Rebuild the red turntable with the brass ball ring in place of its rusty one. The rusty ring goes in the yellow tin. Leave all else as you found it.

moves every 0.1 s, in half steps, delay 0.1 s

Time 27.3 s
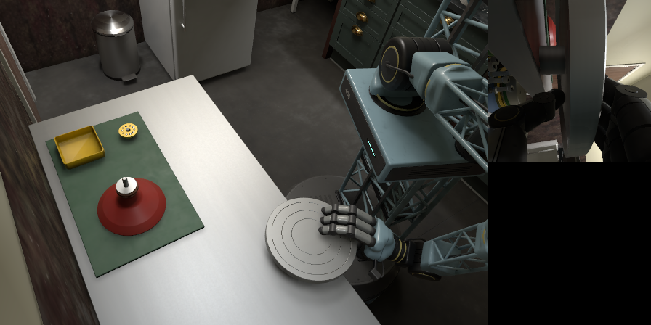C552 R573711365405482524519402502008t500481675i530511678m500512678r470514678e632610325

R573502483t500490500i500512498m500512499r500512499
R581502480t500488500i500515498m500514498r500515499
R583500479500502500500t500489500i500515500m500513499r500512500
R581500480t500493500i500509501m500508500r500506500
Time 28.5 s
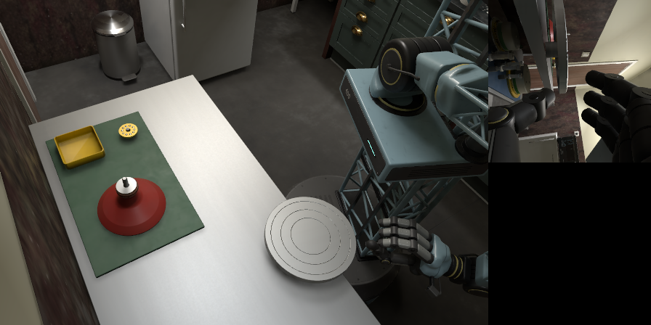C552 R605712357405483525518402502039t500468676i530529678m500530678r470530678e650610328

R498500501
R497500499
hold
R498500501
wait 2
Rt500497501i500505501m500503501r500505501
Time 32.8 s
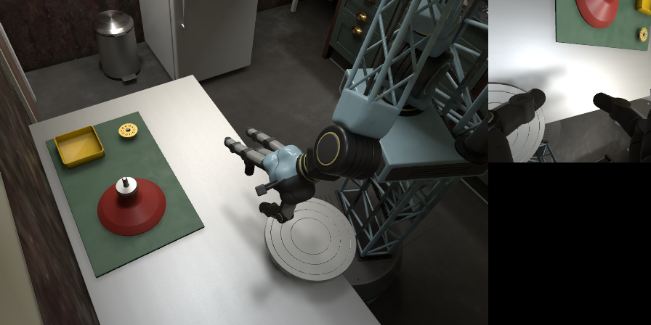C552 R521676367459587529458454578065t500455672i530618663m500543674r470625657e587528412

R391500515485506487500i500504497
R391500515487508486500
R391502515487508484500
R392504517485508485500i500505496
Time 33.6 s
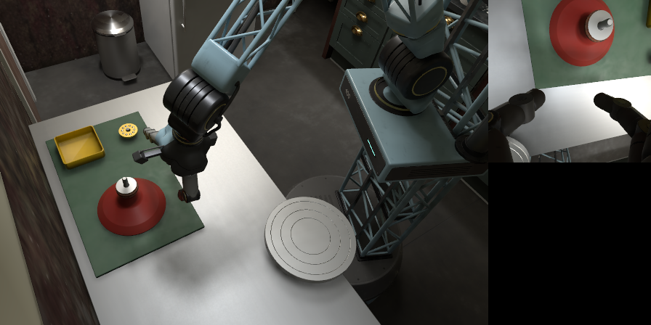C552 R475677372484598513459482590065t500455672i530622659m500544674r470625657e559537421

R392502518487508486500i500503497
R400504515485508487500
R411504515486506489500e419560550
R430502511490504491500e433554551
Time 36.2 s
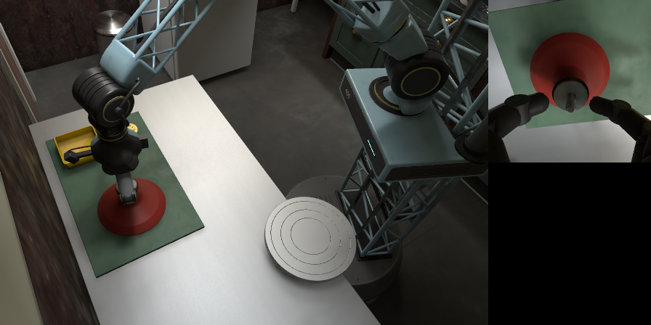C552 R447693375500600500465500594050t500462661i530625657m500536662r470625657e523566442

R500510500500500500500t500500501m500499500
Rt500501498m500502501
Rt500501497i500505496
Ri500505496m500501500r500501499
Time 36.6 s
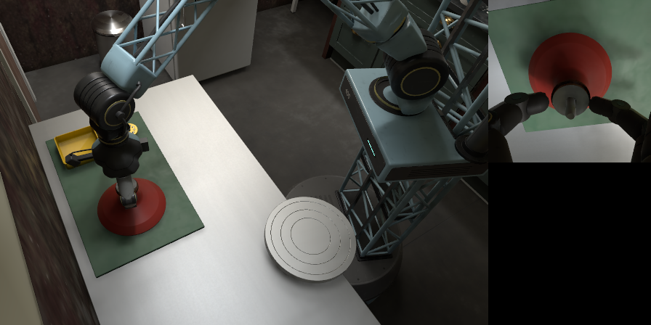C552 R447695375500600500466500594050t500462662i530620661m500535662r470623658e521567442

Rt500502497i500504496m500499498
Rt500505497m500496497
Rt500508498i500501499m500492498
Rt500511499m500490499
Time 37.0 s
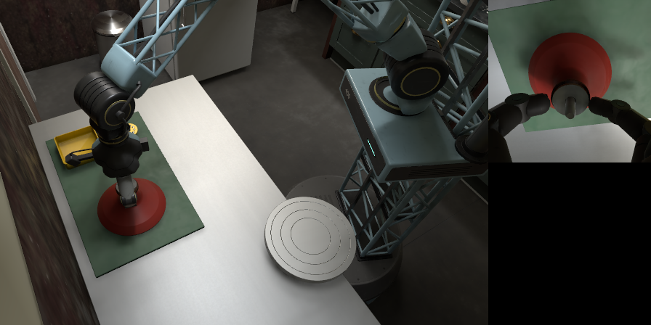C552 R447695375500600500466500594045t500464658i530624657m500533660r470623659e521567442

Rm500495500
Rt500503499m500499499
Rt500505498i500496504m500495498r500499500
Ri500493506m500494497r500496503
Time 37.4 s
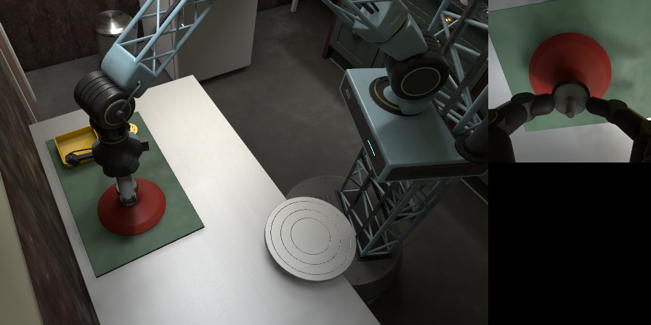C552 R447695375500600500466500594038t500470659i530625657m500531660r470623659e521567442

Ri500493506m500494498r500494505
Ri500492506r500496503
Ri500492506r500497502
Ri500492506r500497502
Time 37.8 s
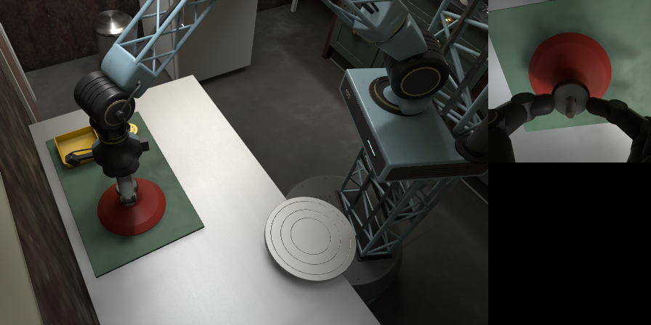C552 R447695375500600500466500594038t500470659i530616664m500531660r470613667e521567442

Ri500492505r500498501
R500500500i500492505
R500492500i500492505r500501499
R500482500i500492505
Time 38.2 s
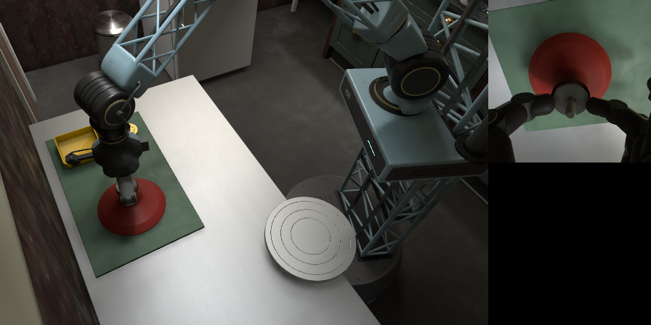C552 R447695375500600500466500594038t500470659i530607670m500531660r470605672e521567442

R501466502e505494517
R501456502e504494529
R499454507
R496460517500502500500
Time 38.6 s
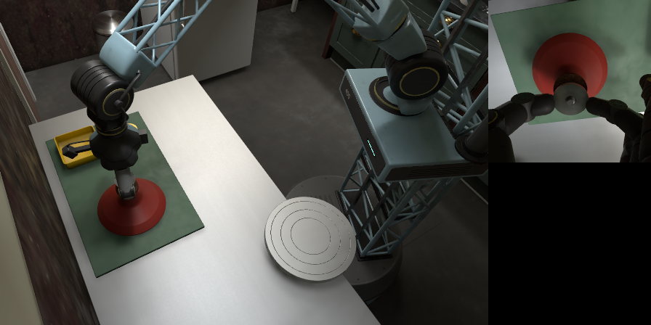C552 R447687375500600500465500594037t500469659i530600674m500530660r470604673e522566445

R491472543500504500500t500505497i500499500m500494498r500504497
R485486572500506500500
R481500591499506498500i500499500
R481510596499506498500i500497501
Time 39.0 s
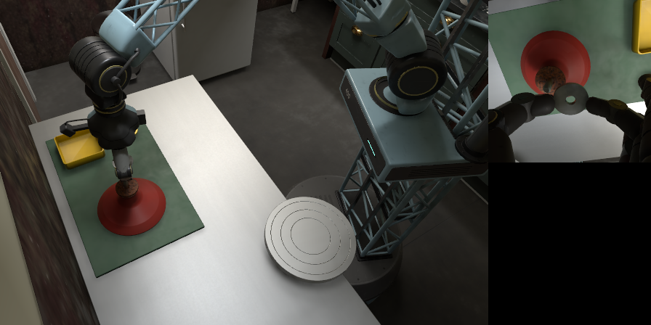C552 R445682386500600500469500595037t500470658i530599675m500531660r470602674e525563451

R478520595500508500500e504502544
R480528594500508500500i500497501e504504540
R482530593500508500500
R480532594500506500500
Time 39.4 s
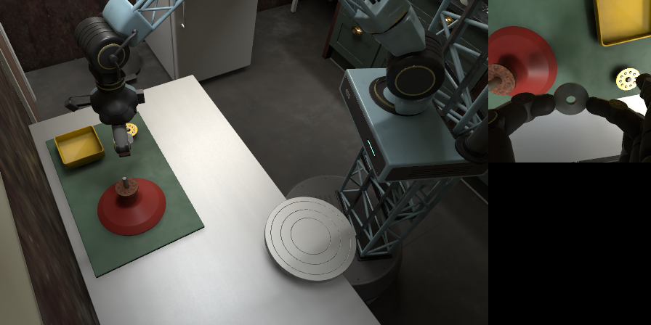C552 R441687406500600500474501596037t500470658i530596676m500531661r470601674e526563462

R480530594503508501500
R479530592503508501500
R481532591500508500500
R480532589500506500500e497518538
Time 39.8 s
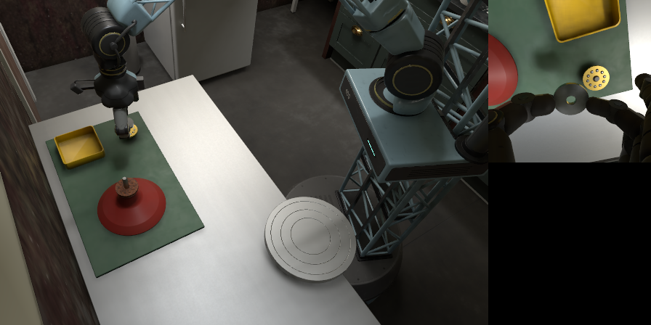C552 R436694425500600500479500598037t500470658i530595676m500531661r470601674e526566471

R485524572500506500500e499512527
R491514545
R495506524
hold
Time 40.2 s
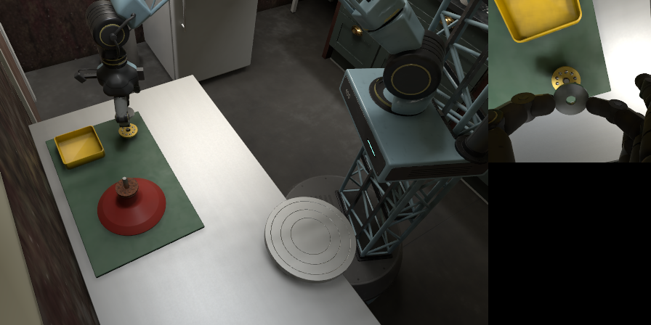C552 R433699439500600500482501598037t500470658i530595676m500531661r470601674e525570478

hold
hold
R502518490
R503536481501500502500
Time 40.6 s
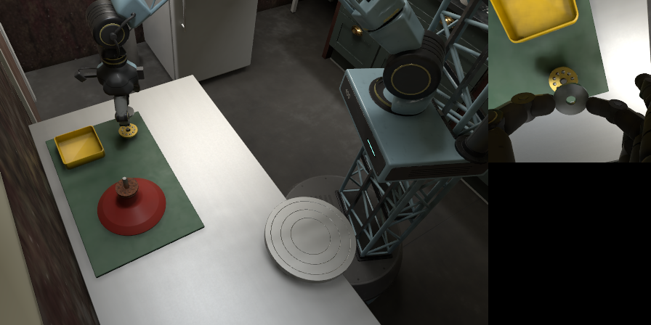C552 R433699439500600500482500598037t500470658i530595676m500531661r470601674e525570479

R502544480
R503540486
R502536495
R500532500
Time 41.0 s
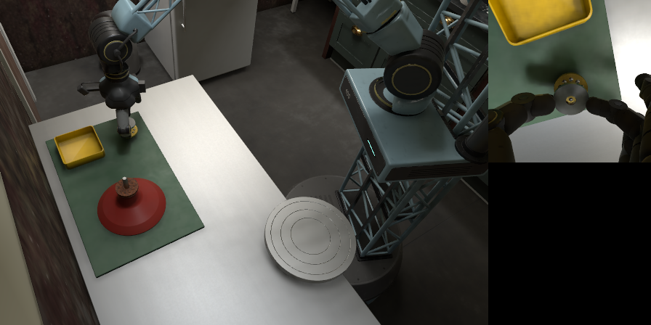C552 R434708435500600500482500598037t500470658i530595676m500531661r470601674e522573477

R500524500
R500516500
R500508500
hold
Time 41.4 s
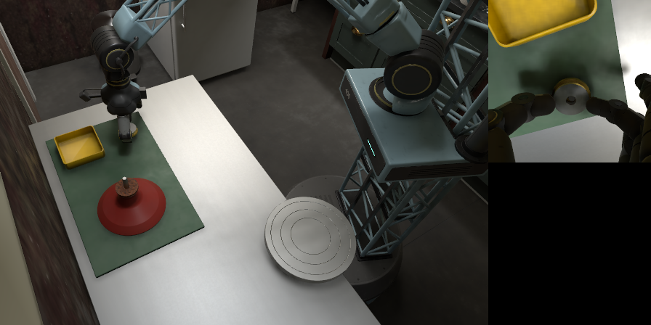C552 R434712436500600500482500598037t500470658i530595676m500531661r470601674e520576477

R502500499
hold
Rt500503498m500495498r500505497
Rt500501500m500498500r500502499
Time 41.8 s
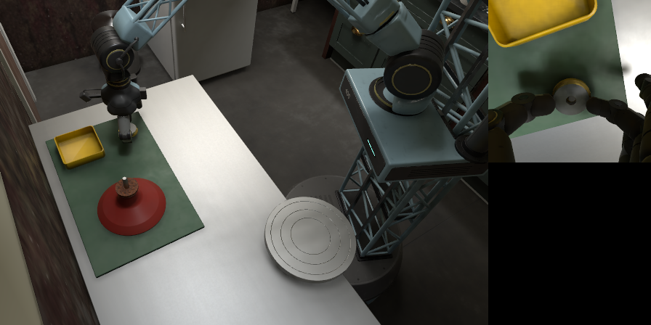C552 R434713436499600500482500598037t500470658i530595676m500531661r470601674e520576477

R500498500t500499500m500501500r500501500
R500496500r500499500
R502492499t500498500
R503476492t500495500i500510495m500503500r500508495e509484490
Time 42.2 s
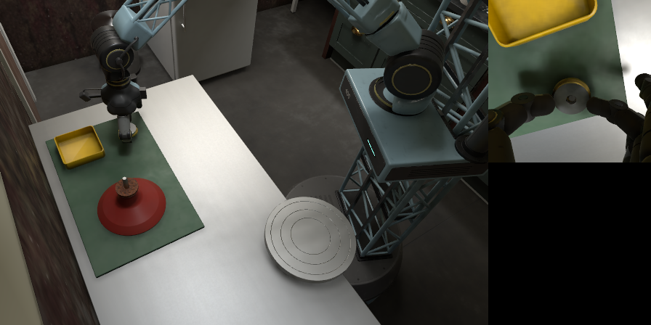C552 R434712435499600500482500598039t500470658i530595676m500532661r470601674e520576477

R505460481t500492503i500517491m500506504r500515490
R509450457500496500500i500517490m500504503r500518487
R513450435500494500500i500516489m500503502r500514489
R518452420500494500500i500514489r500510492
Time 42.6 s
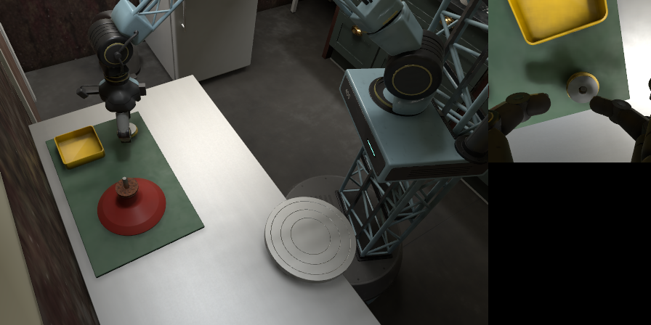C552 R435704429499600500481500598050t500463660i530611668m500536664r470616664e522572474

R517450414500494500500t500499500i500511492r500506495
R519450413499492498500i500507494r500504497e507476456
R519452413499492498500
R518452411500492500500
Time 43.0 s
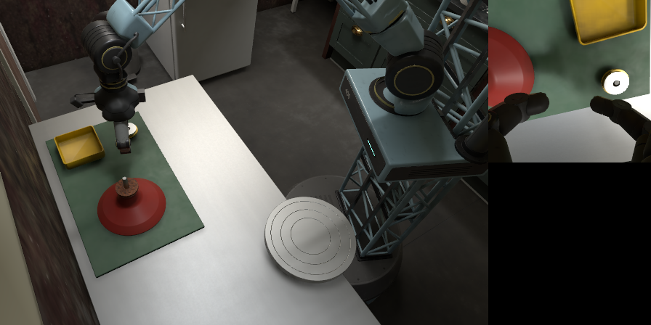C552 R439693411499600500476500597052t500462661i530624658m500537663r470624657e524567466

R521454412500492500500i500503497
R519462413500494500500i500503497
R521474408499494498500i500503497r500502498
R520490406499492498500e494504450
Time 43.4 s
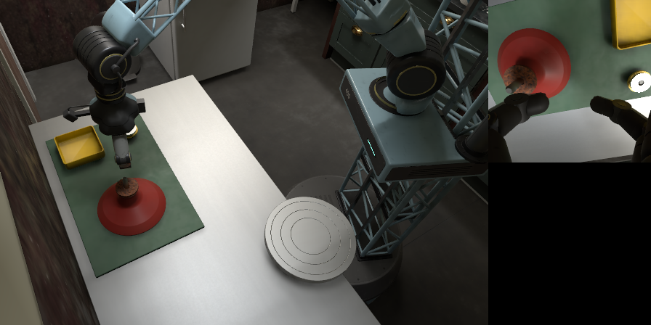C552 R443684393499600500471499596052t500462661i530619662m500537663r470623658e525563457

R519498413500492500500i500503497
R514500433500494500500i500503497
R510500458
R505500481
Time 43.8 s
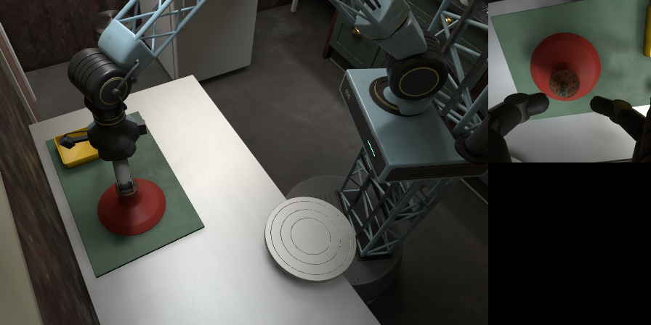C552 R447684376500600501466499594052t500462661i530616664m500537663r470623659e524564448

hold
Ri500506495
hold
hold
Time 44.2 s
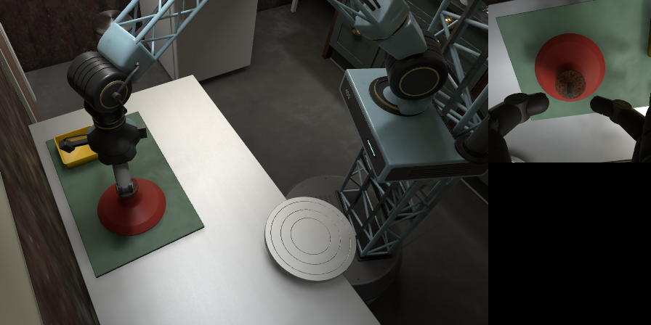C552 R447684375500600500466500594052t500462661i530616664m500537663r470623659e524565446

Ri500505496
R499512503500498500500i500505496
R499536503i500505496
R499550503i500504496
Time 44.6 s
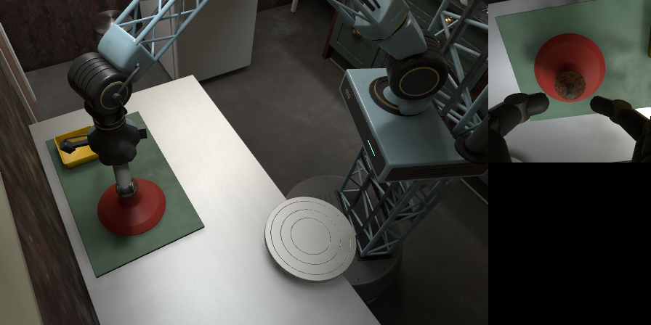C552 R447685375500600500465500594052t500462661i530621660m500537663r470623659e523565447

R500548500i500503497
R500534500
R502524499
R502516499
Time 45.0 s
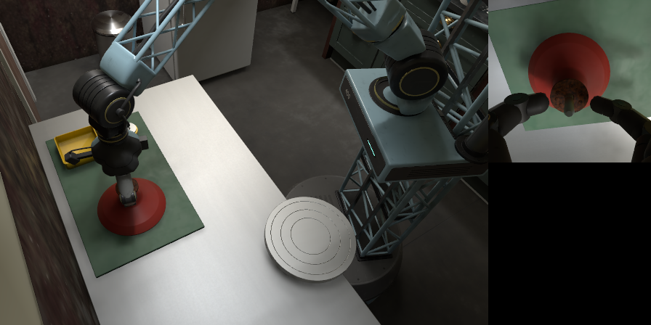C552 R447695375500600500465500594052t500462661i530624657m500537663r470623659e520569446

hold
R500500500
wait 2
Rt500503497m500496496r500502498
Rt500507497m500493496
Rt500510497m500490497
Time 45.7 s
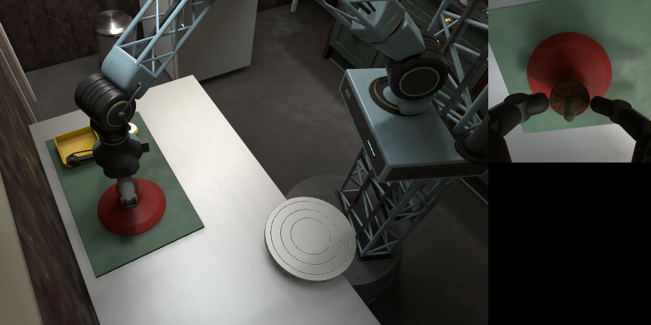C552 R447696375500600500465500594050t500462660i530624657m500536663r470623659e519570446

Rt500499501m500500501r500502498
Rt500499501i500497503m500498500r500501499
Ri500493506m500497499r500498502
R500502500t500502498m500495497r500496503
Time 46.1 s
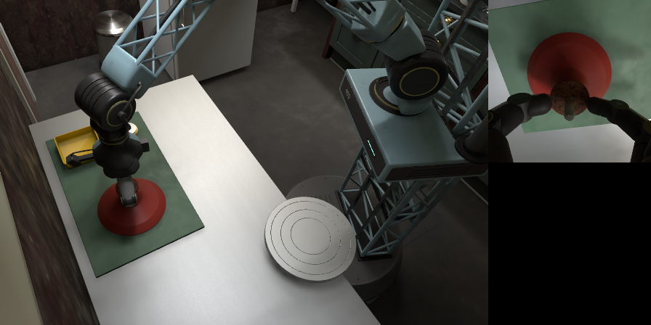C552 R447696375500600500465500594044t500465659i530624657m500532661r470622660e519570446

Rt500503498i500494505m500496498r500496503
Ri500494505r500497502
Ri500494504
Ri500496503m500495499r500501499
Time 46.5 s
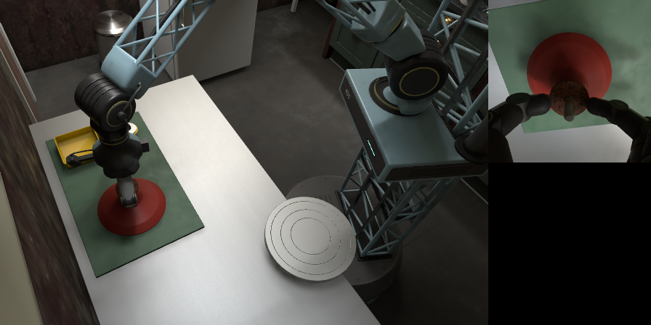C552 R447696375500600500465500594043t500465658i530617664m500532660r470613666e519570446

R500496500t500504498i500497502r500501499
R500486500t500505498i500494504m500494498r500500499e507490497
R500474500i500493505m500493498r500499500
R500460500t500506498i500493505m500491497
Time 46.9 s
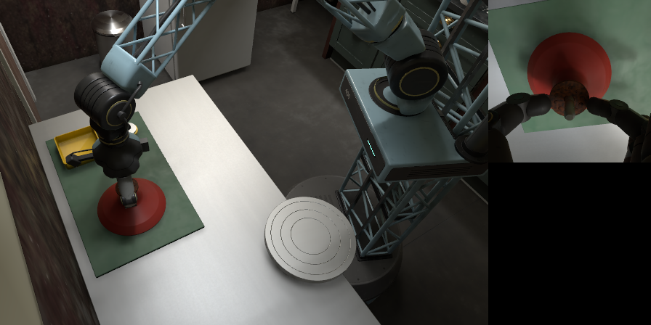C552 R447695375500600500465500594043t500465658i530612668m500532660r470609670e520569446

R499452503i500495503r500502499
R499450503i500498501
R487458515500506500500i500501499
R468474536500516500500i500499500r500502498
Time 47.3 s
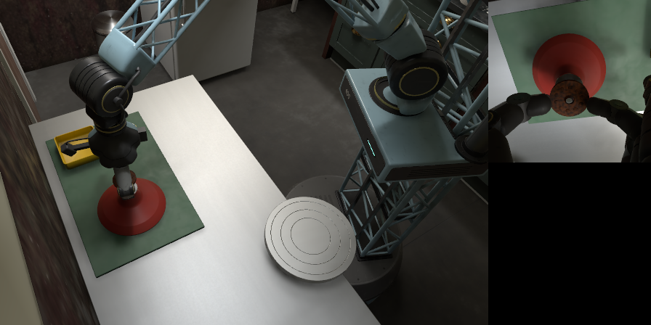C552 R447686375500600500465500594043t500465658i530604673m500532660r470606672e523565447

R448488555500524500500i500497501
R437500567500528500500
R433512571498530501500i500495502r500503498e473536533
R431524572498530501500i500494503e469544535
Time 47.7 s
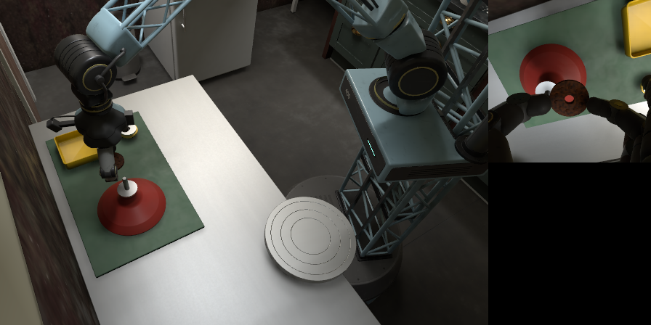C552 R437682385500600500480499598043t500465658i530602673m500532660r470603673e522567450

R433532573500530500500
R434534568500530500500i500495502
R435534565500530500500
R434536570500530500500
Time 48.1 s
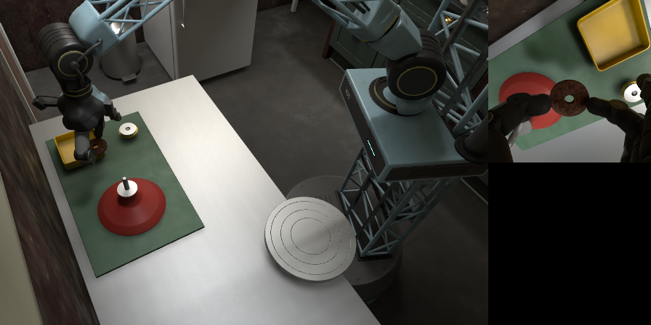C552 R423688400500600500502500600043t500465658i530596676m500532660r470604673e515577456

R434536568501530502500e471556519
R434534568501530502500e471562524
R444530561501526502500e475556517
R457522547501520502500e484540509
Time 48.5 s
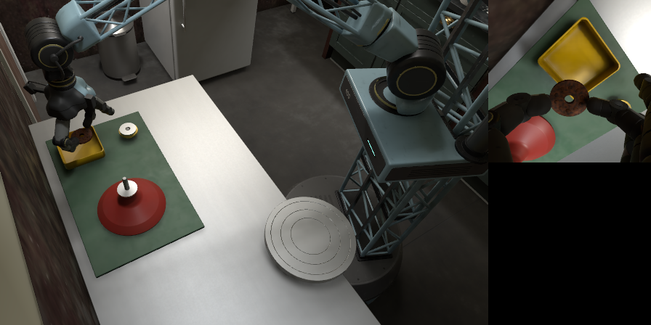C552 R409696414501600500525500597043t500465658i530594676m500532660r470604673e509589460

R476512526501512502500e492522501
R491504508
hold
R500498500
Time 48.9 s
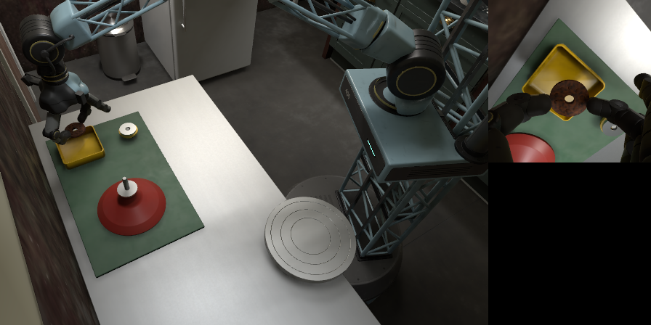C552 R403700421500600500534500594043t500465658i530594676m500532660r470604673e506596461

hold
hold
R503518492500492500500
R504536485500484500500
